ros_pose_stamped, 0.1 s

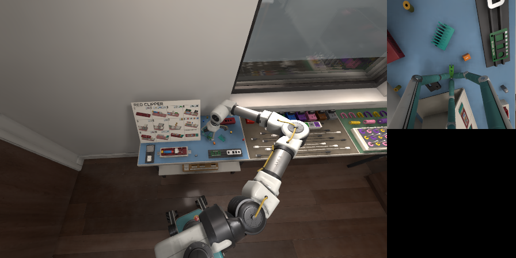R 529 -319 19, 9 11 -99, -37 93 7, 10, tips 0 -11 199, 10 6 199, -10 6 200. Base. Head -22 60. Camera 101 -35 1010, 46 -19 -87, -38 -92 0
pose: {position: {x: 0.5293, y: -0.3189, z: 0.0189}, orientation: {x: -0.186, y: 0.980, z: 0.046, w: 0.053}}
gripper: {position: 0.0103}
thumb: {thumb_x: 0.0000, thumb_y: -0.0113, thumb_z: 0.1990}
index: {index_x: 0.0099, index_y: 0.0059, index_z: 0.1992}
middle: {middle_x: -0.0101, middle_y: 0.0060, middle_z: 0.1997}
base: {forward: 0.0000, left: 0.0000, turn_left: 0.000}
head: {pan: -0.392, tilt: 1.049}

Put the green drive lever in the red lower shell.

pose: {position: {x: 0.5292, y: -0.3186, z: 0.0190}, orientation: {x: -0.186, y: 0.980, z: 0.047, w: 0.053}}
gripper: {position: 0.0057}
thumb: {thumb_x: 0.0000, thumb_y: -0.0073, thumb_z: 0.2000}
index: {index_x: 0.0069, index_y: 0.0039, index_z: 0.2002}
middle: {middle_x: -0.0051, middle_y: 0.0030, middle_z: 0.1997}
base: {forward: -0.0001, left: 0.0001, turn_left: 0.000}
